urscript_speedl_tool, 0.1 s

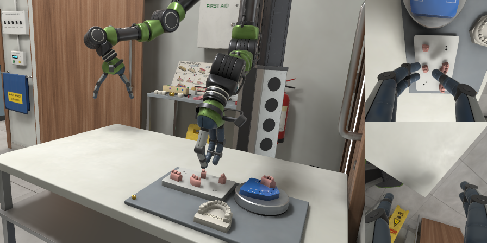R -277 185 1181, 0 100 0, -98 0 -22, 126, tips 0 -75 146, 12 74 147, -12 74 147. L 79 258 678, 1 100 0, -54 0 -84, 22, tips 0 20 145, 12 -19 147, -12 -19 147. Base. Camera 334, 1 23 97, 100 -6 0

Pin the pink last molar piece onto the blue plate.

speedl(in_tool([0.000, 0.000, 0.000, 0.00, 0.00, 0.00]), a=5) # right
rq_move(0) # right
set_thumb([0.000, 0.000, 0.000]) # right
set_index([0.000, 0.000, 0.000]) # right
set_middle([0.000, 0.000, 0.000]) # right
speedl(in_tool([0.000, 0.000, 0.000, 0.00, 0.00, 0.00]), a=5) # left
rq_move(212) # left
set_thumb([0.000, 0.000, 0.000]) # left
set_index([0.000, 0.000, 0.000]) # left
set_middle([0.000, 0.000, 0.000]) # left
set_base([0.000, 0.000, 0.00])
